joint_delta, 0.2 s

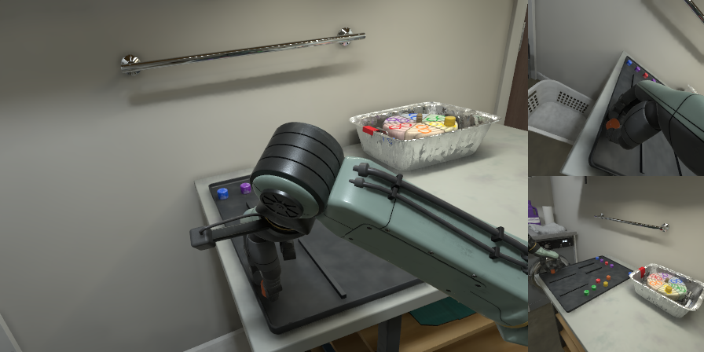R joints -78 8 113 -33 -100 51, 276 447 29, 0 0 -100, 97 26 0, 18, tips 20 38 148, 31 75 150, 8 75 150, -14 48 74. Torso joints 602. Camera -122 405 386, 91 7 -41, 3 -99 -10

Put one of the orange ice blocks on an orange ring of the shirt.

R503504513500487488485t500504498i500498499m500496499r500500497
